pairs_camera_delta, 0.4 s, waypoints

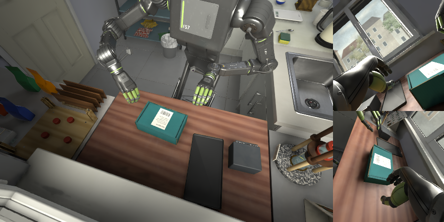R -173 -81 797, 1 56 83, 69 60 -41, 48, tips 14 16 124, 21 78 125, 4 78 126, -13 78 122, -27 80 109. L 144 -42 765, -33 94 9, 26 0 97, 20, tips 15 -29 124, 21 -65 126, 4 -64 125, -13 -65 122, -28 -67 109. Base. Camera 770, -1 -55 -83

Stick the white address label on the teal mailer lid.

R: position x=+95 y=+31 z=+3 rotation rx=+3.8 ry=-8.2 rz=-4.9 grip=+1 thumb thumb_x=+0 thumb_y=+0 thumb_z=+0 index index_x=+1 index_y=+0 index_z=+0 middle middle_x=+0 middle_y=+1 middle_z=-1 ring ring_x=+0 ring_y=+0 ring_z=+0 little little_x=+0 little_y=+0 little_z=+0 | L: position x=+0 y=+0 z=+0 rotation rx=+0.0 ry=-0.1 rz=-0.1 grip=+1 thumb thumb_x=+0 thumb_y=+0 thumb_z=+0 index index_x=+0 index_y=+0 index_z=+0 middle middle_x=+0 middle_y=+0 middle_z=+0 ring ring_x=+0 ring_y=+0 ring_z=+0 little little_x=+0 little_y=+0 little_z=+0 | base forward=+0 left=+0 turn_left=+0.0
